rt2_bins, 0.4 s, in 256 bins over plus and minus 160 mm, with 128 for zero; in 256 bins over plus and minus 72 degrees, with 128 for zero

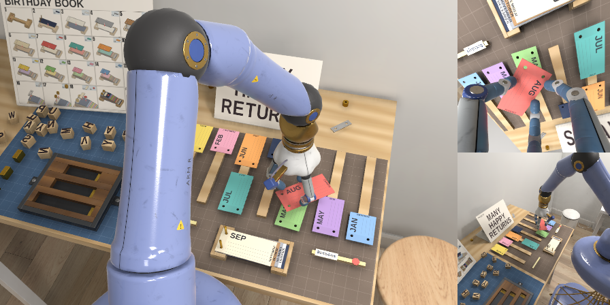R 491 -89 80, 1 -1 -100, 77 63 0, 48, tips 0 -40 146, 22 16 149, -22 16 149. Base. Camera -57 -171 896, 58 24 -78, 30 -95 -7

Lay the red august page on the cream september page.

0 80 158 128 128 128 78 196 128 128 128 128 128 128 128 128 128 128 128 128
